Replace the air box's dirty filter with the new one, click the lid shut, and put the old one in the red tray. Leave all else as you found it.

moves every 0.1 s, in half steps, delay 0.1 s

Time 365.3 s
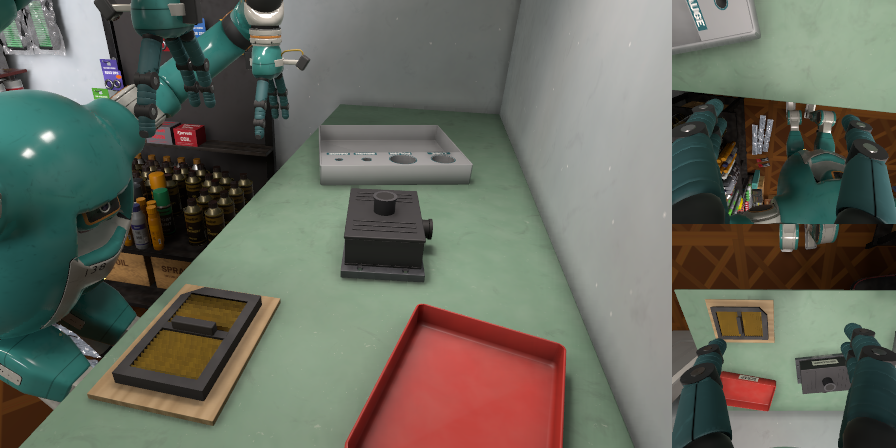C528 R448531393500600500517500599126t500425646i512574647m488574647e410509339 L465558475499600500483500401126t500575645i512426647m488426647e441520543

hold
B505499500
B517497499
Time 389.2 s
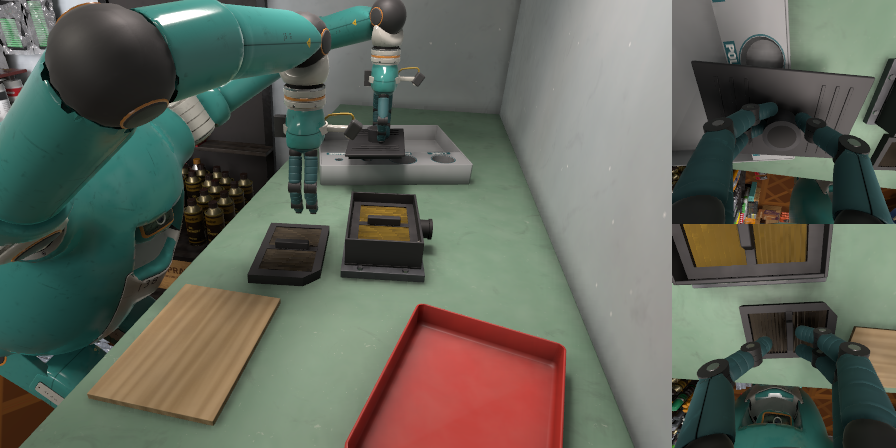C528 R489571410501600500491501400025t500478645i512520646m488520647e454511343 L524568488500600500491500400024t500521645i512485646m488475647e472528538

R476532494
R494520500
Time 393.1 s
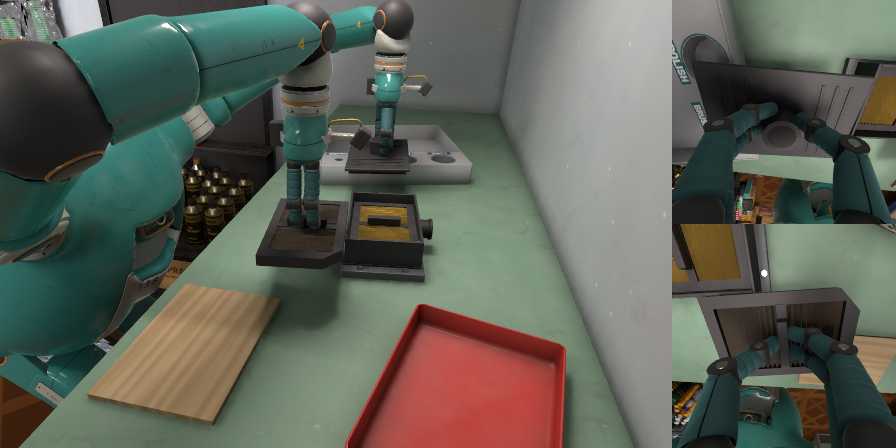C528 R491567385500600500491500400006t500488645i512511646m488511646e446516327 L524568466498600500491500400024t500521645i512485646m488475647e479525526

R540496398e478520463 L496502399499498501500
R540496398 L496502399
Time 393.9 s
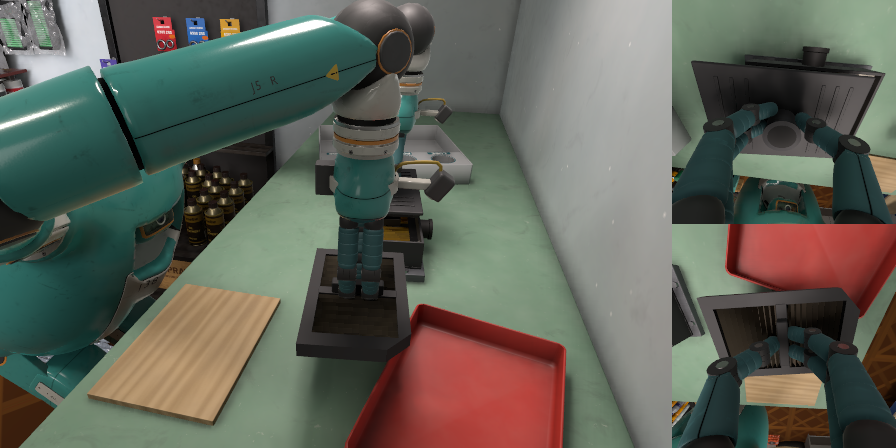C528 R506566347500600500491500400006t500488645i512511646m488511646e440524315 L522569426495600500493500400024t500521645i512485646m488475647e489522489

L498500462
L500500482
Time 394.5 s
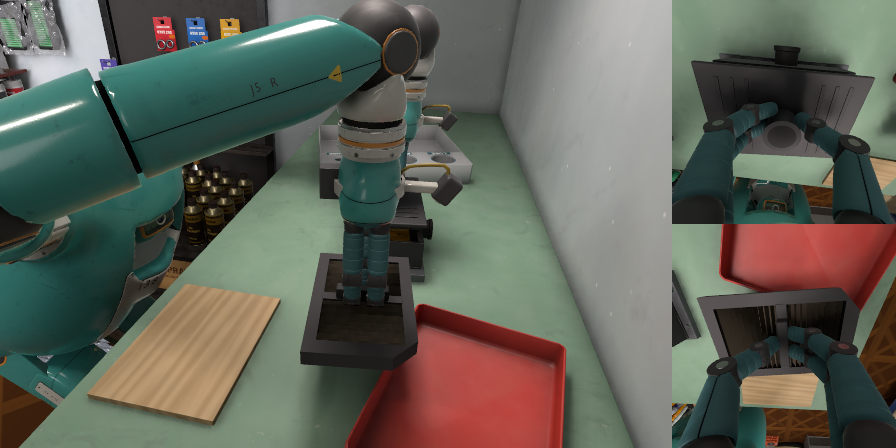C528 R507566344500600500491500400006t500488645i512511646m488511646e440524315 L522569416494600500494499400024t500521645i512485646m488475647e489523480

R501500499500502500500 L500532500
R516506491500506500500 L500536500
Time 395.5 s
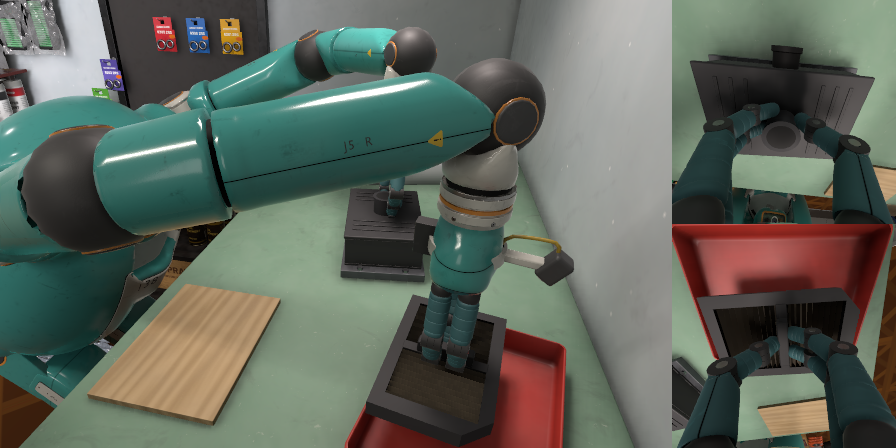C528 R529576331499600500458500409006t500488645i512511646m488511646e454530325 L522576416495600499494499400022t500520644i512487644m488474646e490526482

R516556491 L499490501t500479491i500509496
R506548498 L499490501
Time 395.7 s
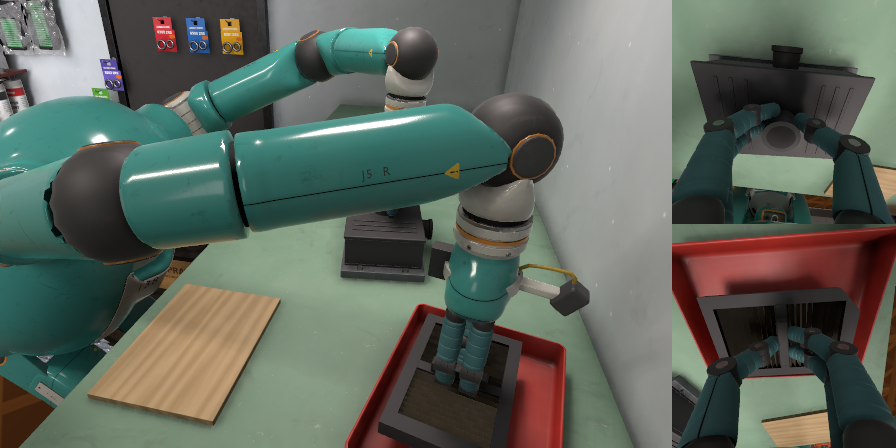C528 R531582330499600500455500411006t500488645i512511646m488511646e457533327 L522576416494600500494500400022t500520644i512488644m488474646e490526481

R500536500500500500500 L499490501
R499518501 Lt500480491i500507497
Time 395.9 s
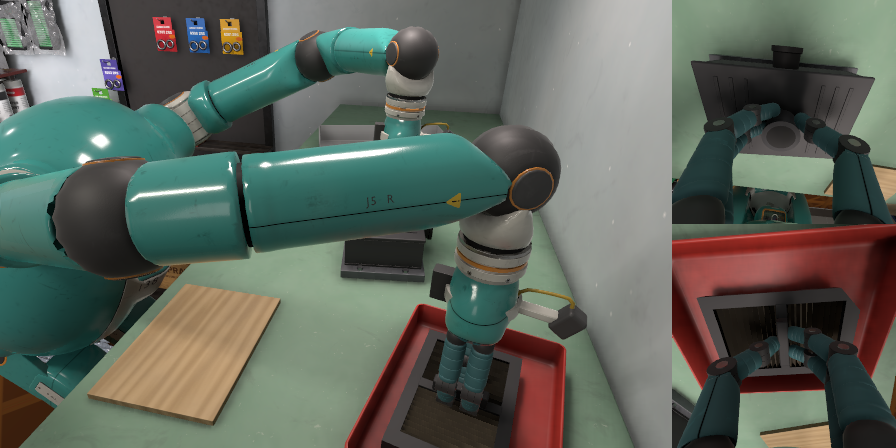C528 R532587330500600500455500411006t500488645i512511646m488511646e458535326 L522576416494600500494500400022t500520644i512488644m488474646e490526481

hold
hold
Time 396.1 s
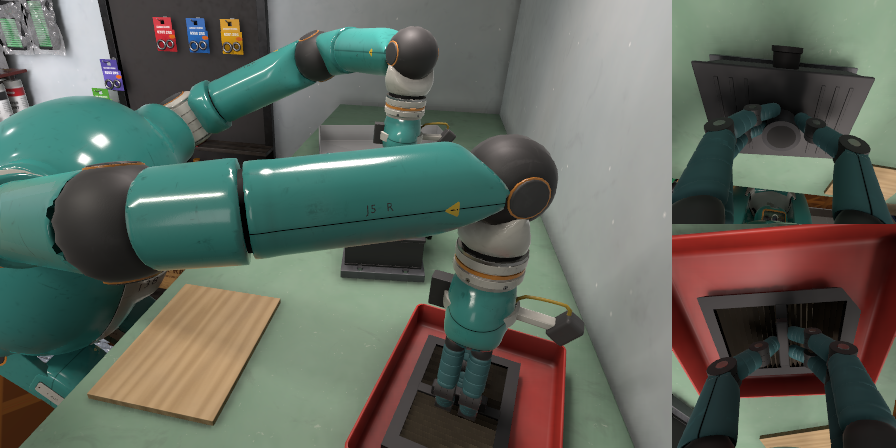C528 R532588330500600500455500411006t500488645i512510646m488511646e457536325 L522576416494600500494499400022t500520644i512488644m488474647e490526481

R499504501t500511495i500491496m500491496 L499494501t500490496i500503499m500511497
R499506501t500501500i500499500m500499500 L499498501t500500501i500501500m500501500
Rt500498500i500501500m500501500 Lt500501500i500499500m500499500
Rt500497500i500503500m500503500 Lt500502500i500497500m500497500
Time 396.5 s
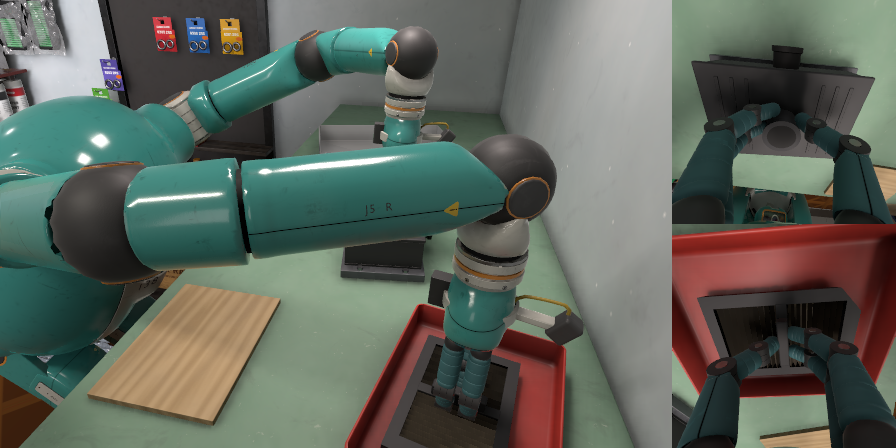C528 R532588330500600500455500411007t500487645i512511646m488511646e457536325 L522576416495600500494499400023t500521645i512488644m488474647e490526481

Rt500496500i500504500m500504500 Lt500503499i500496500m500496500
R499502501t500491500i500510500m500509500 L497496500t500508500i500486501m500492500
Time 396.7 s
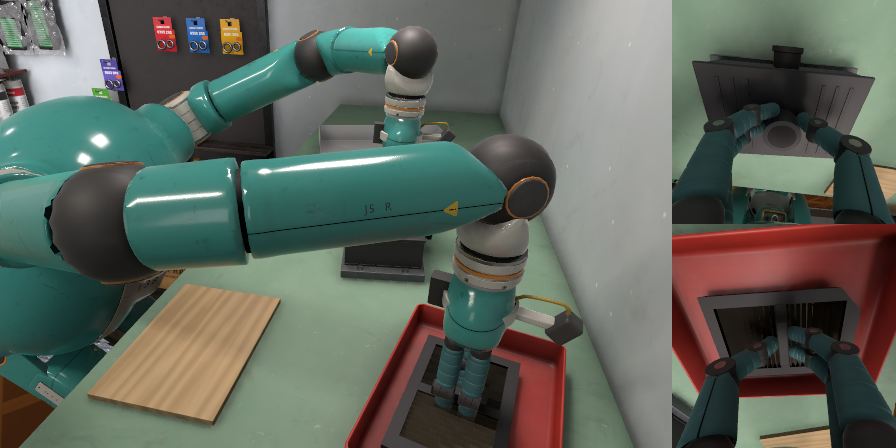C528 R532588330500600500455500411009t500486645i512512646m488512646e457536325 L522576416495600500494499400025t500522645i512487644m488473647e490526482

R499482501t500484501i500517501m500517501 L497474500t500514500i500477502m500491500
R500456500t500483501i500518501m500518501 L500450500t500511501i500478502m500495500
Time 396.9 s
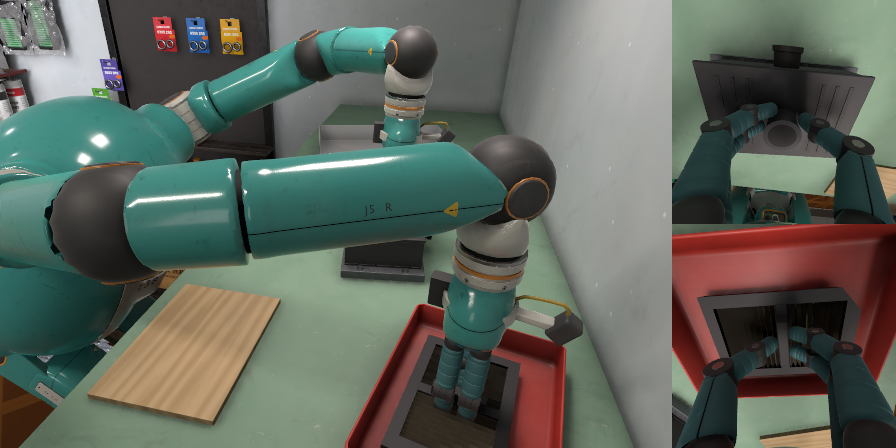C528 R532588330500600500455500411014t500483644i512514646m488515646e457536325 L522576416494600500494499400032t500525645i512483644m488469647e490526482

R496430498t500492500i500509500m500509500e500470518 L497432503i500489501m500499500
R486422493t500499500i500502500m500501500e495462515 L490428509t500502500
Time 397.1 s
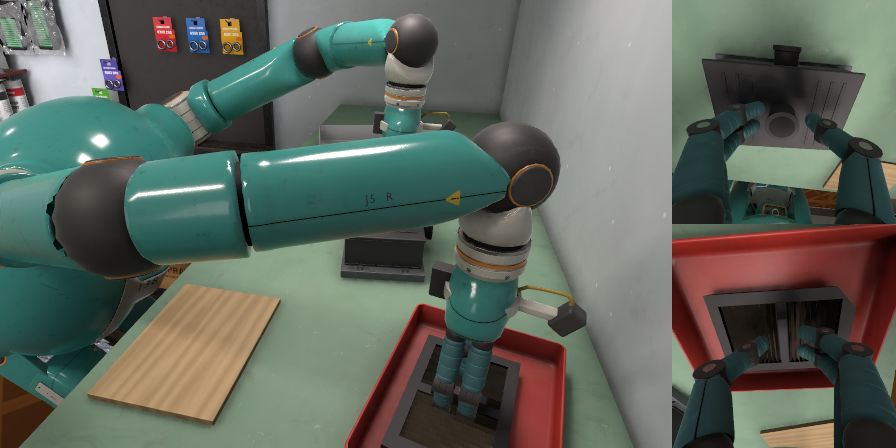C528 R532584330500600500455500411037t500472645i512526647m488526647e458535326 L522570416495600499494499400051t500534645i512468646m488464647e489524481

R464426484t500503500i500498500 L471434528i500501500
R442436474 L456448547e481464557
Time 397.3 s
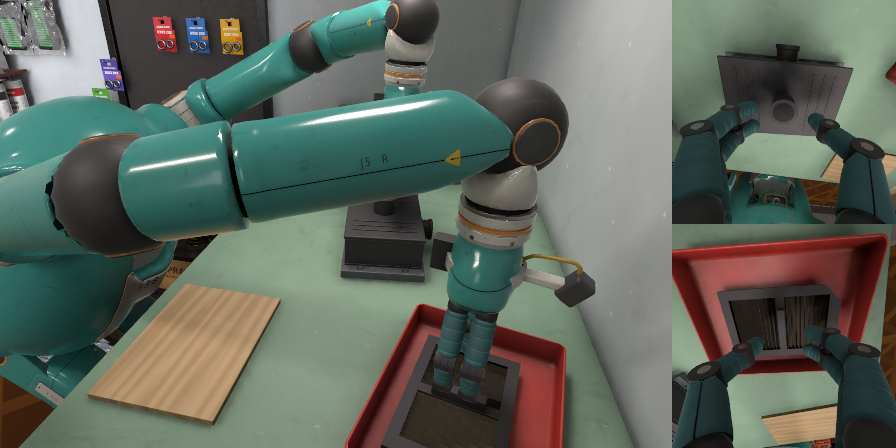C528 R531575329500600500455500411043t500469645i512529646m488529646e457531328 L521563417495600500494499400055t500536646i512464646m488465647e487521480

R431450467 L447468555e481470573
R430462466 L447480555
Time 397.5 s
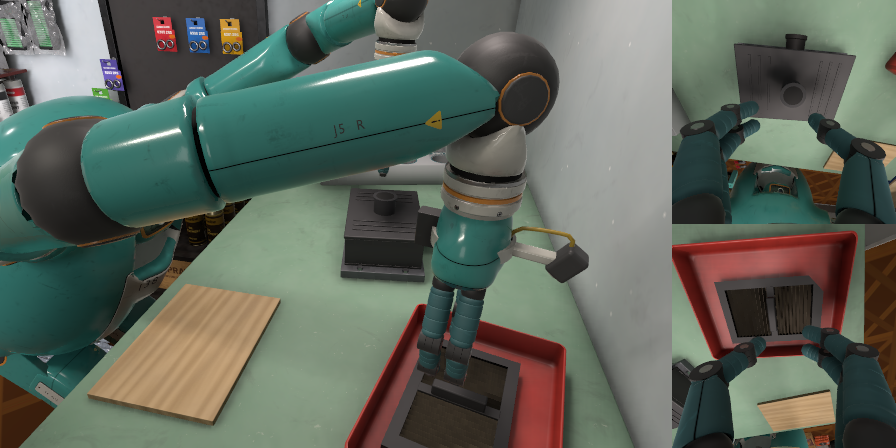C528 R525569326500600500455500411039t500471645i512528647m488528647e452527324 L517557422495600499494499400054t500536645i512465646m488465647e485517486

R445474474 L458490543
R464484484 L474494528
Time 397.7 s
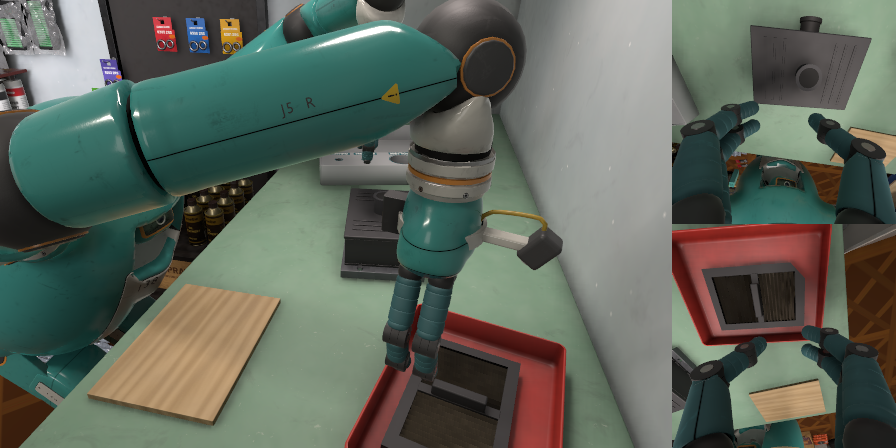C528 R517564323500600500455500411038t500472645i512527647m488527647e445526318 L511555428495600499494499400054t500536645i512465646m488465647e484515494

R482492492 L488498513
hold
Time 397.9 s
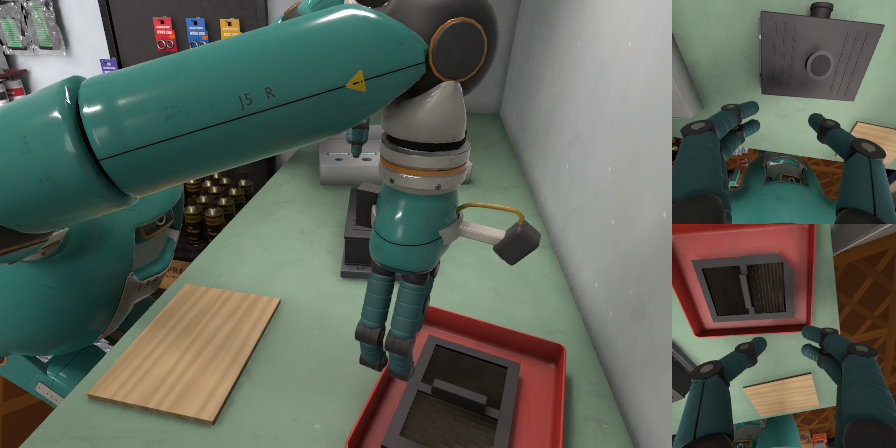C528 R513562321500600500455500411038t500472645i512527647m488527647e441525316 L507554431495600499494499400054t500536645i512465646m488465647e483514498

L500500500
hold
